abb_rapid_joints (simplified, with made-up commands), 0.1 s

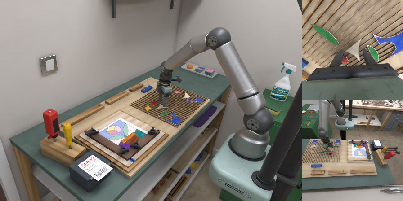R joints 9 38 -3 98 2 44 110, 571 -100 57, 0 0 -100, -84 54 0, 62. Torso joints 588. Base. Camera -21 929 762, 47 -72 -51, -80 -59 8
MoveAbsJ [8.6,38.2,-2.7,98.0,2.2,44.1,110.1], v10, fine, tool0;
g_MoveTo 62.0;
Set_torso [587.9];
Set_base [0.0,0.0,0.0];

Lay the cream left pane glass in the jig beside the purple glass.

MoveAbsJ [8.5,39.7,-2.7,98.0,2.4,42.5,110.0], v100, fine, tool0;
